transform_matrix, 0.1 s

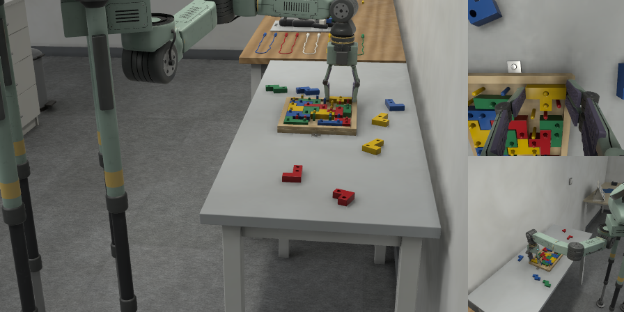R 775 89 40, 0 0 -100, 92 -40 0, 64. Base. Camera 44 -1704 662, 21 90 -39, 97 -23 -2
matrix: 0.396 0.918 0.000 0.775 0.918 -0.396 -0.002 0.089 -0.002 0.001 -1.000 0.040; gripper: 0.064
base: 0.000 0.000 0.000

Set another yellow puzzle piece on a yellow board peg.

matrix: 0.396 0.918 0.001 0.775 0.918 -0.396 -0.002 0.089 -0.002 0.001 -1.000 0.037; gripper: 0.058
